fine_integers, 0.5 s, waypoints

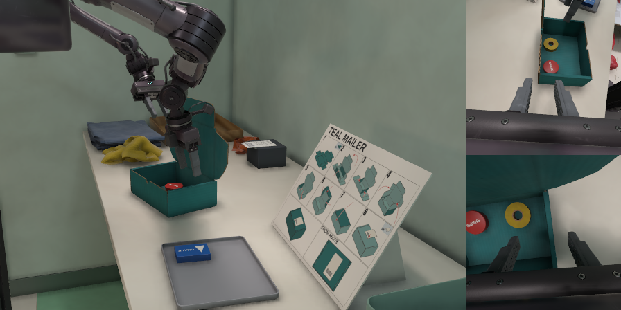R 418 -128 124, 21 -1 -98, -5 -100 0, 70. L 489 180 217, -1 -74 -67, -100 1 1, 32. Base. Camera -248 -1268 535, 56 78 -27, 82 -58 1
41807,-12781,12439,31194,-758,3303,7022,48887,18003,21651,17212,-17258,7601,3171,0,0,0

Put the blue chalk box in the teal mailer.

32966,-28962,11778,30704,-4112,3233,7322,48884,17810,21722,17235,-17281,7584,3171,-2,-14,1
